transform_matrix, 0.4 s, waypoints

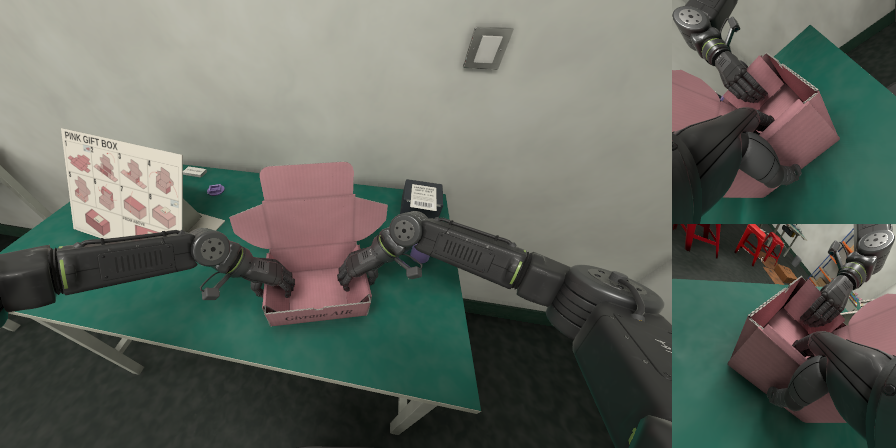R 480 -54 38, 0 0 -100, -13 99 0, 36, tips 13 20 104, 18 68 105, 3 69 106, -11 67 102, -23 62 92. L 455 150 39, 0 0 -100, -12 99 0, 40, tips 13 -18 104, 17 -71 105, 4 -71 106, -11 -70 102, -23 -64 92. Base. Camera 135 1 602, 70 0 -71, 0 -100 0
right matrix: -0.992 -0.126 -0.001 0.480 -0.126 0.992 0.005 -0.054 0.000 0.005 -1.000 0.038; gripper: 0.036; thumb: 0.013 0.020 0.104; index: 0.018 0.068 0.105; middle: 0.003 0.069 0.106; ring: -0.011 0.067 0.102; little: -0.023 0.062 0.092
left matrix: -0.992 -0.123 0.000 0.455 -0.123 0.992 -0.001 0.150 0.000 -0.001 -1.000 0.039; gripper: 0.040; thumb: 0.013 -0.018 0.104; index: 0.017 -0.071 0.105; middle: 0.004 -0.071 0.106; ring: -0.011 -0.070 0.102; little: -0.023 -0.064 0.092
base: 0.000 0.000 0.000

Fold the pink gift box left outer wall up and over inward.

right matrix: -0.992 -0.123 -0.001 0.483 -0.123 0.992 0.015 -0.060 -0.001 0.015 -1.000 0.037; gripper: 0.021; thumb: 0.013 0.020 0.103; index: 0.018 0.059 0.105; middle: 0.003 0.062 0.105
left matrix: -0.992 -0.124 0.000 0.454 -0.124 0.992 -0.013 0.156 0.001 -0.013 -1.000 0.038; gripper: 0.027; thumb: 0.012 -0.018 0.104; index: 0.017 -0.062 0.105; middle: 0.004 -0.065 0.105; ring: -0.010 -0.070 0.102; little: -0.023 -0.066 0.091
